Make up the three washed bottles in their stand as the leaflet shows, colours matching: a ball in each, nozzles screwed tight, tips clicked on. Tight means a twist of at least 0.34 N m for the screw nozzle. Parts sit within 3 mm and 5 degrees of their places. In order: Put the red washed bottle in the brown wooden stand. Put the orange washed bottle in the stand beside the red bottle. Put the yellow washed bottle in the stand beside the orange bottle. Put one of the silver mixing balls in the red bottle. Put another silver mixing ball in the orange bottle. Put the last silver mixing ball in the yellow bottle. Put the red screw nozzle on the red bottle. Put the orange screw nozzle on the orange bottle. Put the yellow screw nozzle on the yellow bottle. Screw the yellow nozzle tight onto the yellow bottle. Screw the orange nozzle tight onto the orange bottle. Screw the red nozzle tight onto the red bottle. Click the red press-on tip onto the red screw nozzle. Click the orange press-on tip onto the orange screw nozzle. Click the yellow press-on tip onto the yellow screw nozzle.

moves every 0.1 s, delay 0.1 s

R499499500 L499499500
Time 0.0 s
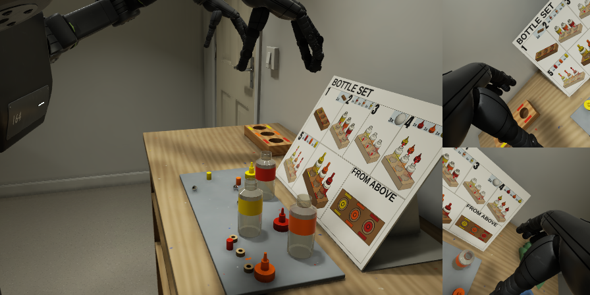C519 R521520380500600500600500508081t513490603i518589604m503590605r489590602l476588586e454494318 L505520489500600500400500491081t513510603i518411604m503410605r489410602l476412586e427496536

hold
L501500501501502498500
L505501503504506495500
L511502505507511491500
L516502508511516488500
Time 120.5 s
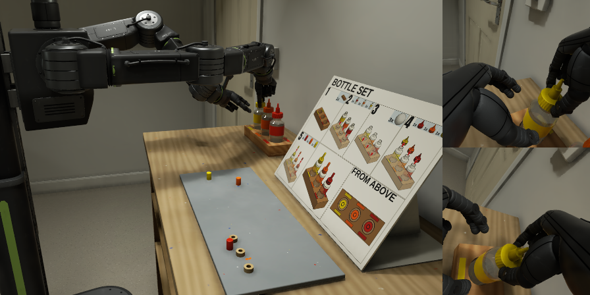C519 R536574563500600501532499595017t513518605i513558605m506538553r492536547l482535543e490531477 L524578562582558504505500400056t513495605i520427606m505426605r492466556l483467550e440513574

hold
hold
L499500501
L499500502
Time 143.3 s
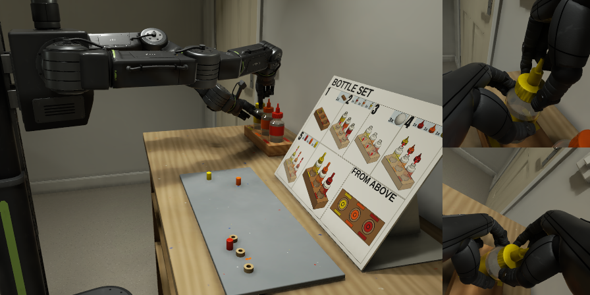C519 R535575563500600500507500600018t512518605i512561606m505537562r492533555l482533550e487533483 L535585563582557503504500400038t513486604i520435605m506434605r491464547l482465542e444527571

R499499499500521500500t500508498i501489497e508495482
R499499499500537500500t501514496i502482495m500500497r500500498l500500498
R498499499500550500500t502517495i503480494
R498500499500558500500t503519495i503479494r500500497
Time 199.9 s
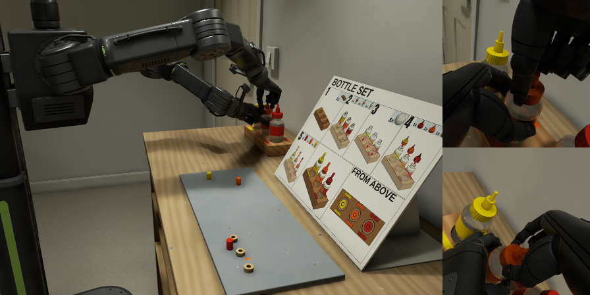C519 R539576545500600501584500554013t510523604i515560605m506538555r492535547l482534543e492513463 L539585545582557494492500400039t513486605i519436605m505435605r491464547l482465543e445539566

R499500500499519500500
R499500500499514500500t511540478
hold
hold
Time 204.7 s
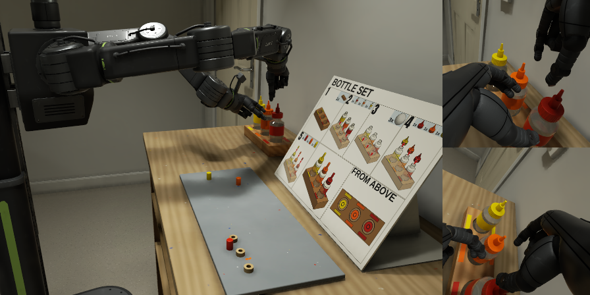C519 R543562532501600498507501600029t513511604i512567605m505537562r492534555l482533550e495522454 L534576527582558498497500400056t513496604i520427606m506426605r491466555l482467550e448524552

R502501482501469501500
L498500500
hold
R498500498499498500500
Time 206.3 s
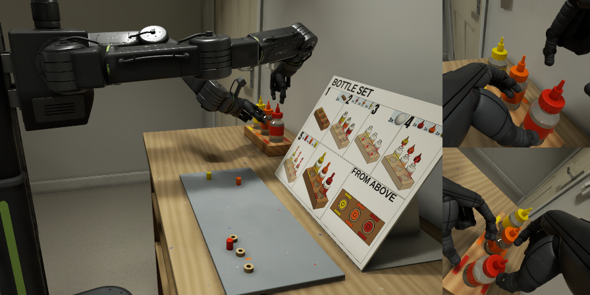C519 R545562526500600499472501596029t513511604i512567605m505537562r492534555l482533550e494525461 L533578527582558498497500400056t513496604i520427606m506426605r491466555l482467550e448525552

R499522501e500509504 L520514499e501533485
R499524501e500512503 L521515499e500533482
R498523501 L519514500e499532481
R497521500 L516512500e497531482
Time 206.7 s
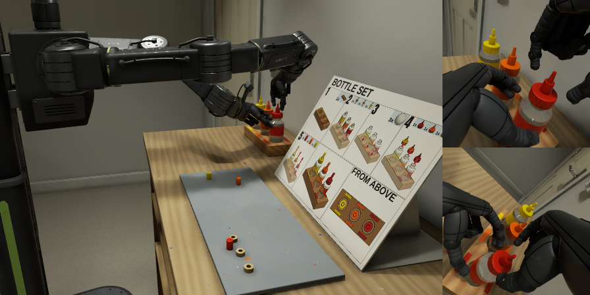C519 R545571527500600500472500596029t513511604i512567605m505537562r492534555l482533550e494528461 L541583527582557499498500400056t513496604i520427606m506426605r491466555l482467550e448535546

R497514500 L510508501e498521486
Le498513493
L500501501
hold
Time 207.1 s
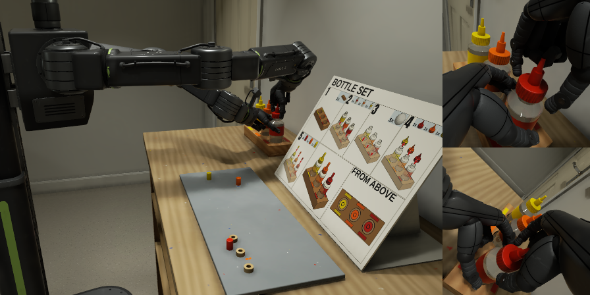C519 R545574527500600500472500596029t513511604i512567605m505537562r492534555l482533550e494530461 L544585527582557499498500400056t513496604i520427606m506426605r491466555l482467550e448540543

hold
hold
hold
Rt500505500i500495500 Lt500495500i500504500m500505500
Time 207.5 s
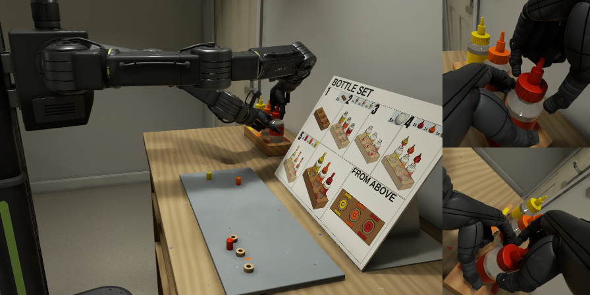C519 R545574527500600500472500596029t513511604i512567605m505537562r492534555l482533550e494530461 L544585527582557499498500400056t513496604i520427606m506426605r491466555l482467550e448540543

hold
Ri501495500 Lt500495500i500504500m500505500
Rt499504500i500495500 Lt500495500i500504500m500505500
Rt500504500 Lt500495500i500504500m500505500
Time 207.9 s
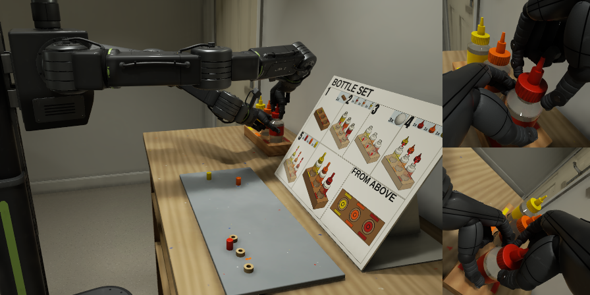C519 R545574527500600500472500596020t513516604i513561605m505537562r492534555l482533550e494530461 L544585527582557499498500400045t513490604i520432606m506432605r491466555l482467550e448540543

R498499500500501500500i500496500 Li500505500m500505500
Rt501506499i501494499 Lt500501500i500505500m499500500
R498499500500503500500t502521494i503479493m500500498r500500498l501500499 Lt500499500i500501500m500501500
R498499500500514500500t503535486i505467485m500500497l501500498 L498500500t501483498i499507499m500508498r500500499l500500499
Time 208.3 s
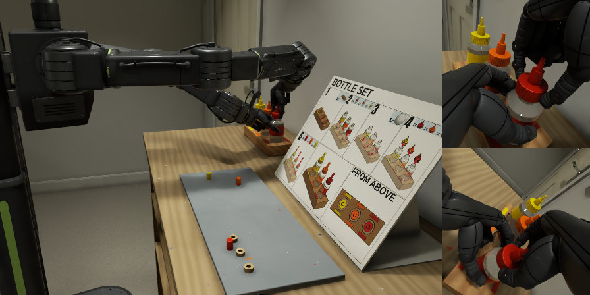C519 R545574527500600500473500596018t513517604i513559605m505537562r492534555l482533550e494530460 L544585527582557499498500400043t513490605i520435606m505433606r491466555l482467550e448540543

R498499500500528500500t504538483i506465482r500500497 L498501500t502467491i499514497m500516495r500500497l500500498
R498499499500543499500t504538482i506464481m500500497l500500498 Lt504459485i498520495m499521493
R498499499500554499500r500500498l500500498e500480458 L498502500l501500498e498508499
R498499500501561500500m500500497r500500498 Lt503460484i498523494m499523492r500500498l501500498
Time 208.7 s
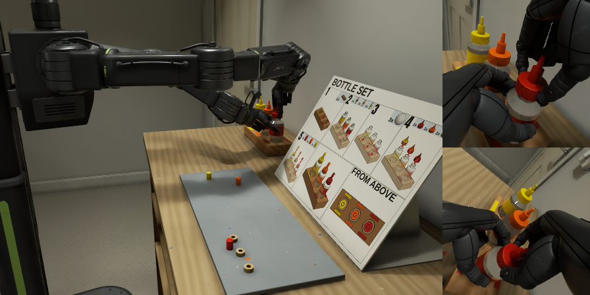C519 R545574526500600498515501599015t512520604i514558605m506537558r492534552l482533547e495527448 L544585526582557499498500400038t513486604i520435606m505434605r491466553l482467548e448541543

R497499501502564500500t506537483r500500498l501501498 Lr500500498
R498499502502564500500 Lr500500498l500500498
R498499502502564500500m500500498r500500498l500500498e496469517
R499499502501565499500 Lr500500498l500500498
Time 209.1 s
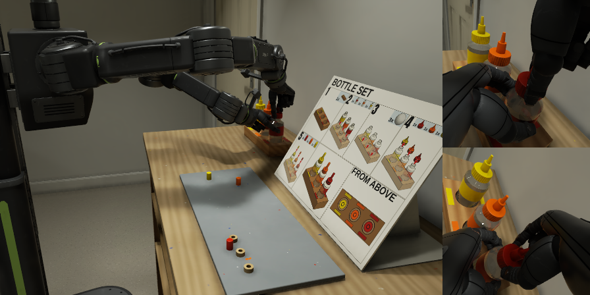C519 R545575526499600499571501571015t511520604i514558605m505537556r492534550l483534545e494517445 L544586526582557499498500400038t514486604i521436606m506435605r492467551l482467546e448542543

R500499501500566499500
R500499501500566499500t509537483m500500498r499501499l500501499e496491549
R500499500499565499500e492492556 L499501501r500499498l500499499
R499499500499558499500e489491560
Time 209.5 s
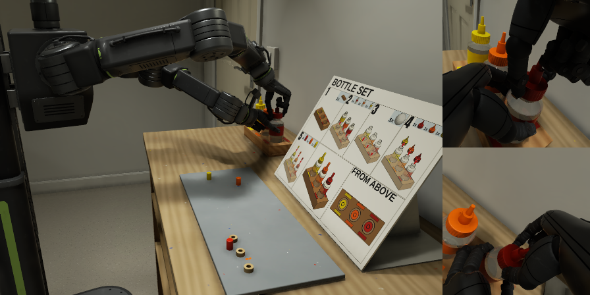C519 R545575526499600501600501495015t511520604i514558605m505537554r492534548l482534543e493512458 L544586526582557499498500400038t514486604i521436606m506435605r492466549l482467544e448542543

R498499501499549499500e487494555
R499499501499533499500t508538482i506464481m500501499r500501499l500501499
R499499501
hold
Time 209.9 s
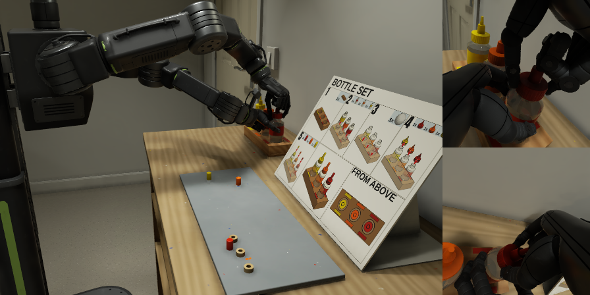C519 R545575526501600501589500455016t512520604i513558605m505538553r491535547l482535543e489510471 L544586527582557498498500400038t514486604i521436606m506435605r492466548l482466543e448542543

hold
hold
hold
Rt502521494i503480494
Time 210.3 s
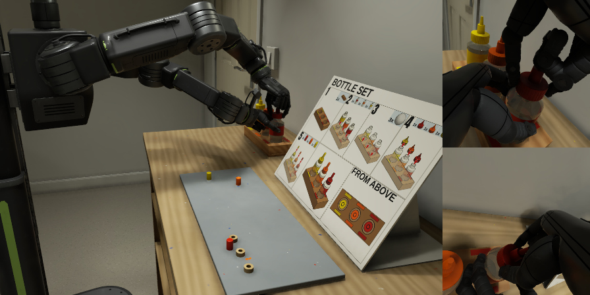C519 R545575526501600501588500452016t514520604i512558605m505538553r492535547l482535543e489510472 L544586527582557499498500400038t514486604i521436606m506435605r492466548l482466543e448542543

R498499501500499501500t499500500i500499500
R498499501500498501500t500499500i500501500
R498499501500495501500t501499500i500501500
R499499500500485500500t501499500i500502500
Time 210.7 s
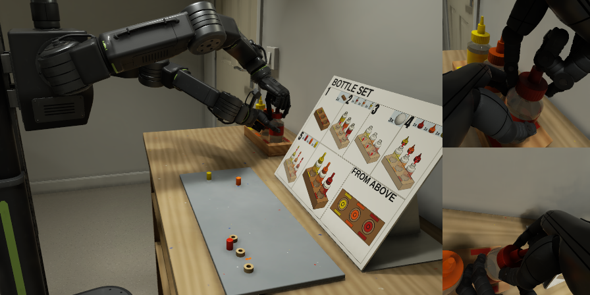C519 R545574526500600501588500453020t512517604i512560605m505538553r492535547l482535543e489510472 L544586527582557499498500400038t514486604i521436606m506435605r492466548l482466543e448542543

R499499500500472500500t501498500i500502500
R499499500500457500500t500494500i500507500m500499504r500499503l500499503e506493464
R498499500500446500500t500495500i501505500
R498499500500439500500t500498500i501502500m500499508r500499506l501498505
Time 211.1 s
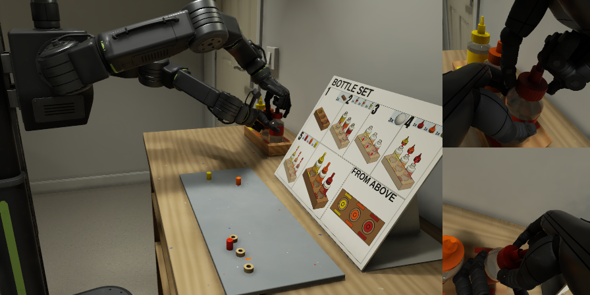C519 R545574526500600500600500494027t513512605i512566605m505537555r492534549l482534545e491508461 L544586527582557499498500400038t514486604i521436606m506435605r492466548l482466543e448542543

R497499500500436500500m500500507l500499503e506508454
R498499500500435499500m500501507l500500502
R499499500501435499500m499501507r500500502l500500501
R499499500501436499500r500500502l500500501
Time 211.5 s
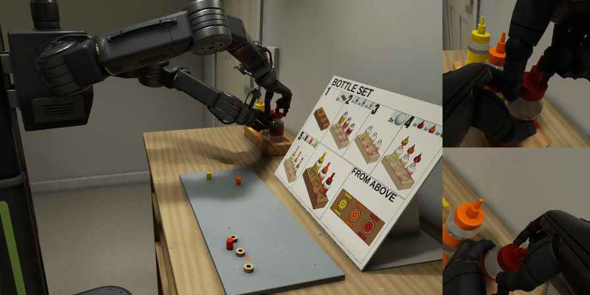C519 R544574526499600499584501555026t513512604i513565605m505537562r492534553l482534548e493511447 L544586527582557499498500400038t514486604i521436606m506435605r492466548l482466543e448542543

R500500500502436499500i500501500l500500501
R500500500502436500500
R500501501502436500500t499501500m500500502
R499501501502441501500l501499501
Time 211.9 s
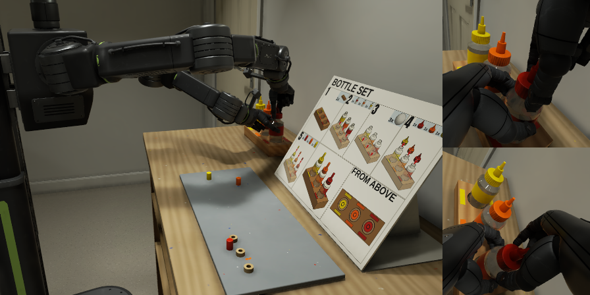C519 R545574526501600498518502598027t513512604i513566605m505537567r492534555l482534549e495525447 L544586526582557499498500400038t514486604i521436606m506435605r492466548l482466543e448542544

R497500501502451501500m500500498
R496500501502467501500m500501497
Rm501500497
hold
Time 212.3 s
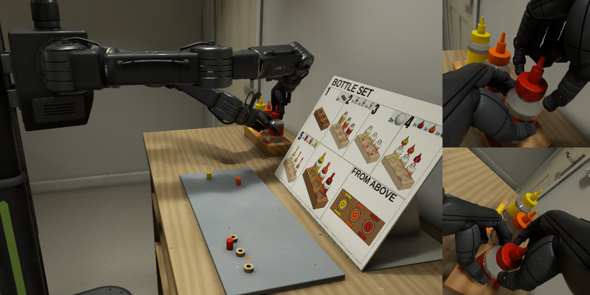C519 R545574526500600501475499597026t512513604i513566605m505537564r492534555l482533550e495530460 L544586527582557499498500400038t514486604i521436606m506435605r492466548l482466543e448542543

Rm500499499
Rm500499498
hold
hold
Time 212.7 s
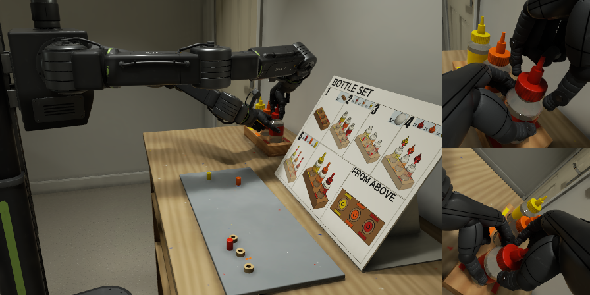C519 R545574526500600501472499596026t512513604i513566605m505537563r492534555l482533550e494530461 L544586526582557499498500400038t514486604i521436606m506435605r492466548l482466543e448542543

Rt500503500i499498500
Rt500505500i499495500
R498499500500501500500i500495500
R498499500500504500500t500504500i500495500
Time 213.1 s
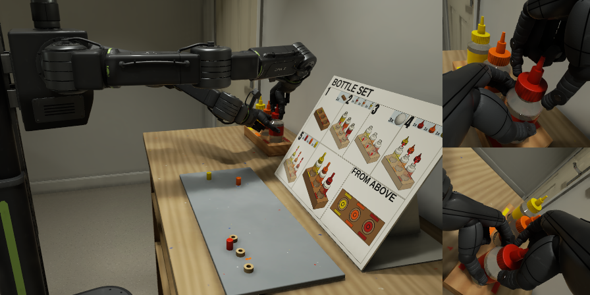C519 R545574527500600500472499596021t512516605i512563605m505536562r492534555l482533550e494530461 L544586526582557499498500400038t514486604i521436606m506435605r492466548l482466543e448542543

R499499500500515499500t500499500i500495500e502494481 Le500502497
R499499500500528499500
R498500500500543500500t501504499i501497499
R498500500500555500500t501513498i501490498m500500499r500500498l500500499
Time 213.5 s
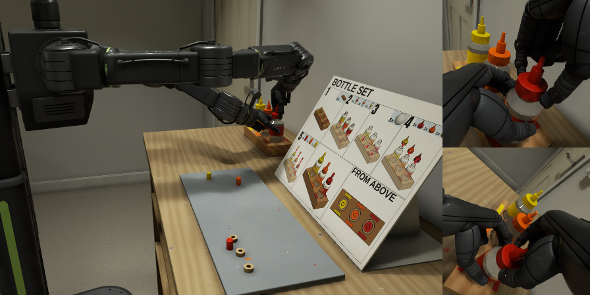C519 R545574527500600499498501600019t512517604i513559605m505536562r492534555l482533550e495527451 L544586526582557499498500400038t514486604i521436606m506435605r492466548l482466543e448542543

R497500500501561500500t502520495i503482495m500500497l500500498e496464472
R497499501502564500500t502522494i503479493r500500497
R497499501502564500500t503522494i503478493m500500497l501500498 Li496523493m499522493r500499499l500499499
R498499501502564500500m500500497r500500498l501501498
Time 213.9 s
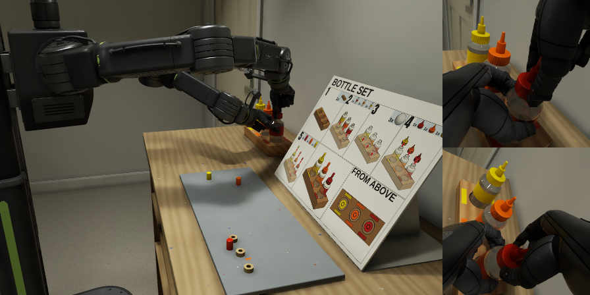C519 R545575526499600499557501582015t511519604i514558605m505536559r492534553l482533548e494514445 L544586526582557499498500400038t514486604i521436606m506435605r492466548l482466543e448542544

R499499501501565499500r500500498e495479530
R500499501500565499500m500500497r500500498l500500498
R500500501500566498500
R499500501499564499500m500500497r500500498l500500498e493499556
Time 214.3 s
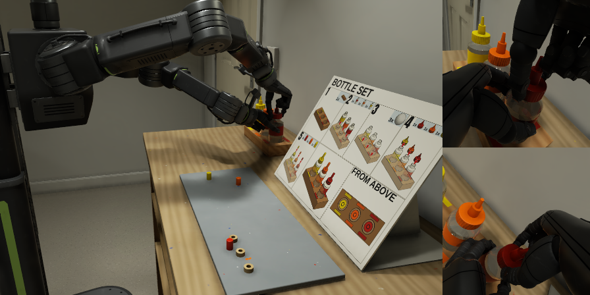C519 R545575526498600501597501523015t511520604i514558605m505536556r492534550l482533546e492509456 L544586527582557499498500400038t514486604i520436606m507435605r492465547l481465542e448542543

R499499501499558499500
R498499501499549499500t505522493i502479493m500501498r500501498
R498499501499533499500
hold
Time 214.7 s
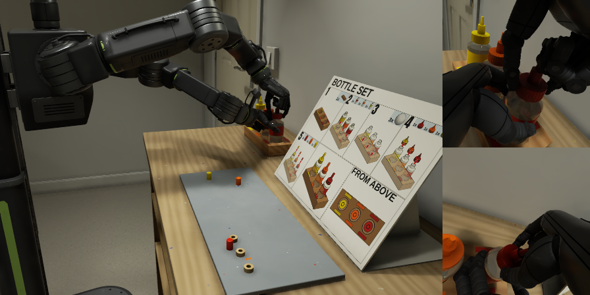C519 R545575526500600501590500457016t512519604i512558605m505537553r492534548l482533544e490510470 L544586527582557499498500400038t514486604i520436606m507435605r492465547l481465542e448542543

R498499500499507500500
hold
hold
hold
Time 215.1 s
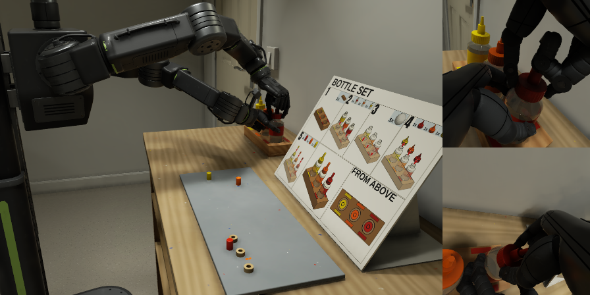C519 R545575526500600501588500452016t513519604i512558605m505537553r492534548l482533544e489510472 L544586527582557499498500400038t514486604i520436606m507435605r492465547l481465542e448542543

hold
R499499501
R500499501
R500499502
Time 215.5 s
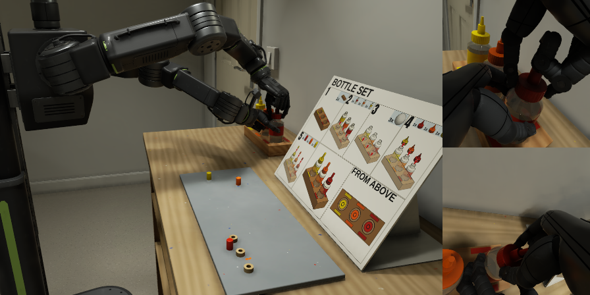C519 R545575526500600501588500452016t513519604i512558605m505537553r492534548l482533544e489510472 L544586527582557499498500400038t514486604i520436606m507435605r492465547l481465542e448542543

hold
hold
hold
R499499500500499500500t501511497i502489497
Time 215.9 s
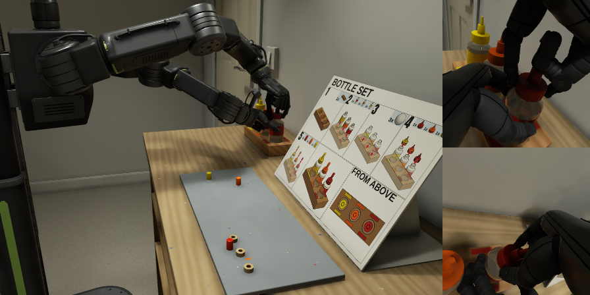C519 R545575527500600500588500452016t513519604i512558605m505537553r492534548l482533544e489511472 L544586527582557499498500400038t514486604i520436606m507435605r492465547l481465542e448542543

R499499500500498500500t501500500i500499500e499498502
Rt500499500i500501500
R499499501500495500500t500499500i500502500
R499499501500485500500t500499500i500502500
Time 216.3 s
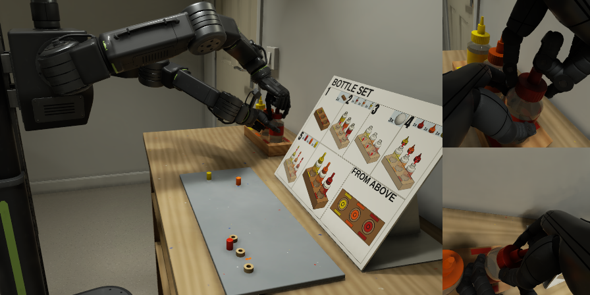C519 R545575526500600501588500453019t512517604i512560605m505537553r492534548l482533544e489510472 L544586527582557499498500400038t514486604i520436606m507435605r492465547l481465542e448542543

R499499501500472500500t500498500i500502500
R499499500500457500500t500495500i500505500m500500503r500500502l500500501
R498499500500446500500t500496500m500499505r500501504l500500503e507496455
R498499500500439500500t501498500m500498506r500500504l500500503
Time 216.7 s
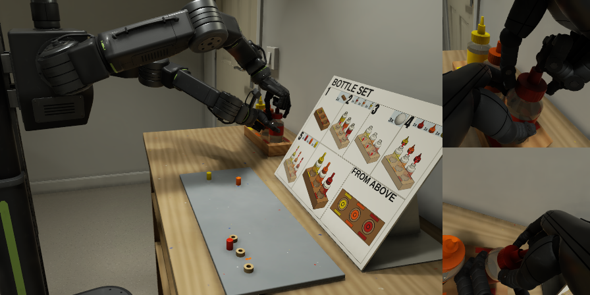C519 R545575527500600500600500494025t512513604i512565605m505537555r492534550l482533545e491508461 L544586527582557499498500400038t514486604i520436606m507435605r492465547l481465542e448542543

R498500500500436500500i501501500m500500508
R498499500501435499500m500501508r500500502l500500501e506516458
R499500500501436499500m500502508l500500501
R499499500502436499500r500500502l500500501
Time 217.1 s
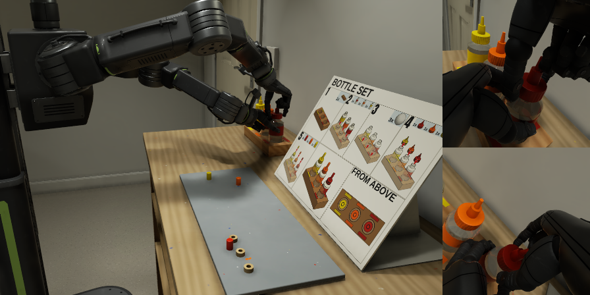C519 R544575527499600499578501562026t513513604i513566605m505536563r492535553l482533547e493511447 L544586527582557499498500400038t514486604i520436606m507435605r492465547l481465542e448542543

R500499500501436499500l500500501
R500500500502435500500l500500501
R500501500502436500500m499501501r500500501l500500501
R498500501502442501500m500500498l500500501
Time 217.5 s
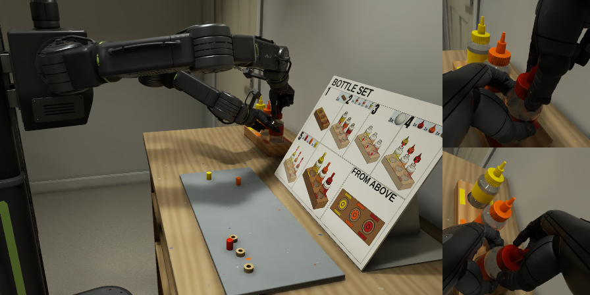C519 R545574526500600498517502598026t513513604i513566605m505537567r492534555l482533549e495525448 L544586527582557499498500400038t514486604i520436606m507435605r492465547l481465542e448542543

R497500501502451500500m500499496r500499501l501499501
R497500501502467500500m500499497
Rm500499498
Rm500500499
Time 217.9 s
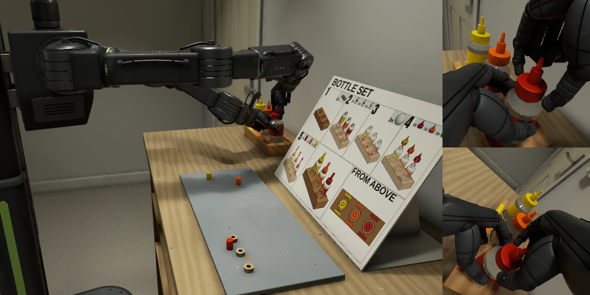C519 R545575527500600501473499596026t513513604i513566605m505537563r492533556l483532550e494530460 L544586527582557499498500400038t514486604i520436606m507435605r492465547l481465542e448542543

hold
hold
hold
hold
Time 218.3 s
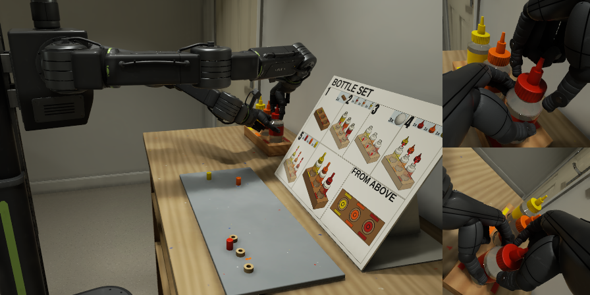C519 R545575527500600501472499596026t513513604i513566605m505537562r492533556l483532550e494530461 L544586527582557499498500400038t514486604i520436606m507435605r492465547l481465542e448542543

hold
R497499500
hold
hold
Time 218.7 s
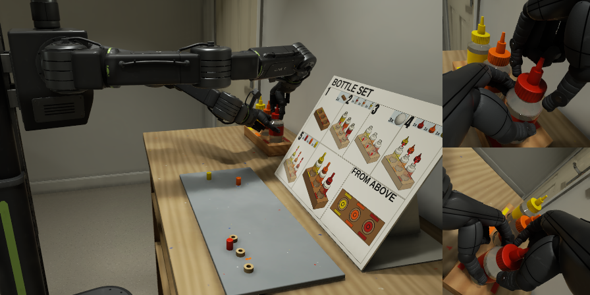C519 R545575527500600501472499596026t513513604i513566605m505537562r492533556l483532550e494530460 L544586527582557499498500400038t514486604i520436606m507435605r492465547l481465542e448542543

hold
hold
Rt500505500i500495500
R498500500500501500500
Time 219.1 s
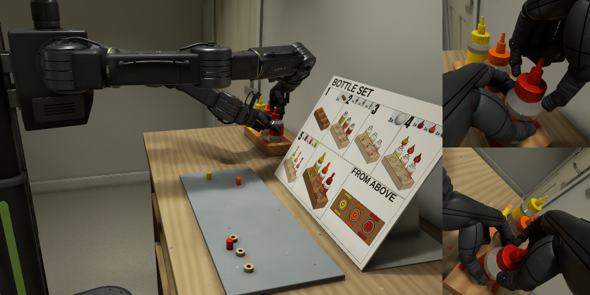C519 R545575527500600501472499596025t513514604i513565605m505537562r492533556l483532550e494530460 L544586527582557499498500400038t514486604i520436606m507435605r492465547l481465542e448542543

Rt500505500i500495500
R498500500500503500500t500504500i500495500
R498499500499514500500t500499500e502495484 Le500503498
R499499500499528500500t499500500i499500500
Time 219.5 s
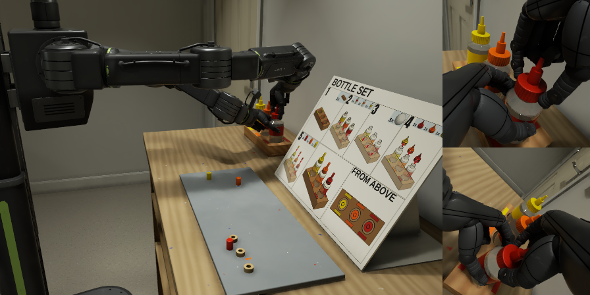C519 R545575527500600500477500597019t513517605i513560606m505537562r492533556l483532550e495530458 L544586527582557499498500400038t514486604i520436606m507435605r492465547l481465542e448542543

R499500500500544500500t500509498i500493498m500500499r500500499
R498499500501555500500t501518496i502484495m500500497r500500498l500500498e499474460
R498499501501561500500t502523494i503478493r500500497
R497499501502563500500m500500497l501500498
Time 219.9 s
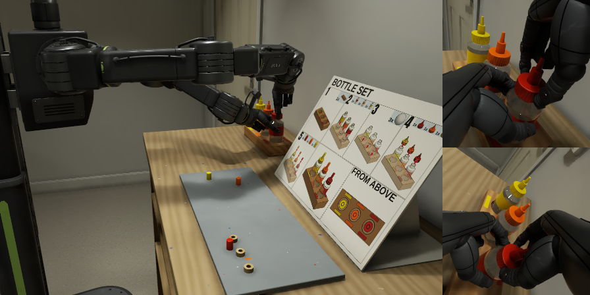C519 R545575526500600498533502595016t512519604i513558605m505537560r492533554l482532548e495522446 L544586526582557499498500400038t513486604i520436606m507435605r492465547l481465542e448542543

R497499502502564500500t503522494i503479493m500500497r500500498l501500498
R498499501502564500500r500500498
R499499501501565499500m500500497r500500498l500500498
R500499501500565499500
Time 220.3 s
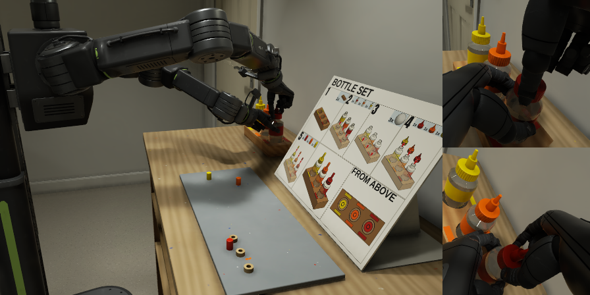C519 R544575527498600500582502557016t510519604i514558605m505537557r492533552l483532546e493510449 L544585527582557499498500400038t513486604i520436606m507435605r492465547l481465542e448542544

R500499501500566498500t505522494m500500498r499500498l500500498
R500499501499565498500t506522493m500500498r499500498l500501498e493501554
R499499501499558499500
R498499501499549499500m500500498r500501498e491507549
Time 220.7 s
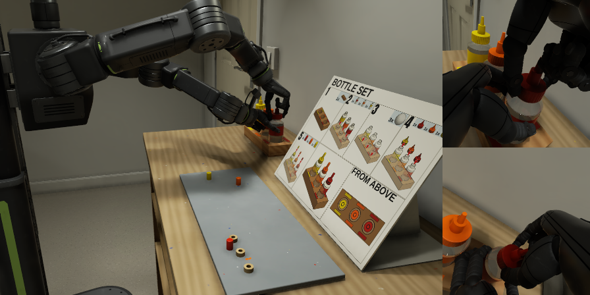C519 R545575526499600501598501479016t511519604i514558605m505537555r492533549l482533544e491508464 L544586527582557499498500400038t514486604i520436606m507435605r492465547l481465542e448542543

R498499501499533500500
R498499501
hold
hold
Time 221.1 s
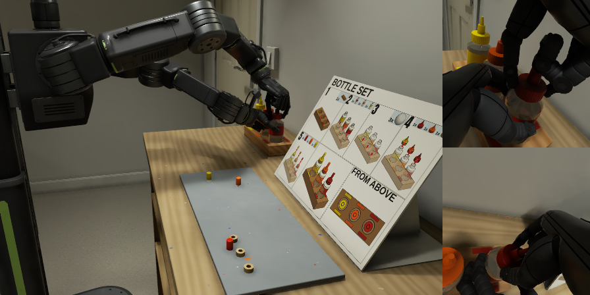C519 R545575526500600501588501452016t512519604i514558605m505537553r492534548l482533544e489510472 L544586527582557499498500400038t514486604i520436606m507435605r492465547l481465542e448542543

hold
R498499501499499500500t504517496i501484496m500501500r500501500l500501500
Rt501506499i500494499m500501500 Lt502460484i498522494r500499500
R499499501500498500500t500499500i501500500m500499500r500499500l500499500
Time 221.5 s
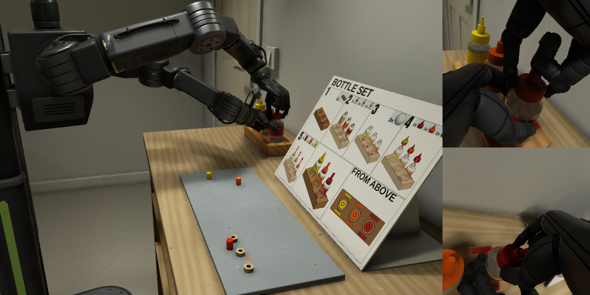C519 R545575526500600500588500452016t512519604i513559605m505537553r492534548l482534543e489510473 L544586527582557499498500400038t514486604i520436606m507435605r492465547l481465542e448542543

R499500501500495500500t500498500i501501500m500499500r500499500l500499500
R499500501500485500500t500498500i501501500
R499499500500472500500t500498500i500502500
R498499500500457500500t500495500i500504500m500500502r500500501l500500501
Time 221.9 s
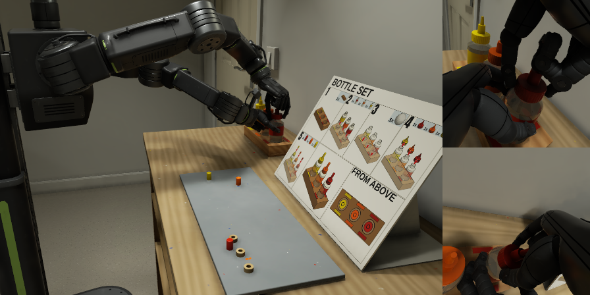C519 R545575527500600500592500461020t511517604i514561605m505537553r492534548l482533543e490509469 L544586527582557499498500400038t514486604i521436606m507435605r492464547l482465542e448542543

R498499500500446500500t501496500r500500502l501499502e510504450
R498499500500439500500i499503500m500500507r500501504l500500504
R498500500501436499500r500500503l500500503
R499499500501435499500m500500506r500499503l500500502
